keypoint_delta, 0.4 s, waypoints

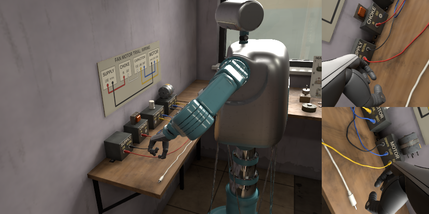R 253 645 1566, 12 95 30, -98 6 19, 7, tips 18 31 106, 18 63 108, 6 43 74. L -53 639 958, -22 95 -24, 74 0 -68, 7, tips 18 -31 106, 18 -63 108, 6 -44 74. Base. Camera 699, -2 38 92, 100 5 0

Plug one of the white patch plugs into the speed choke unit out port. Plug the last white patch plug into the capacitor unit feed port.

R521524491508501494503497510t500500500i500500500m500500500 L505530435527499488510500478t500500500i500500499m500500500 B500500500
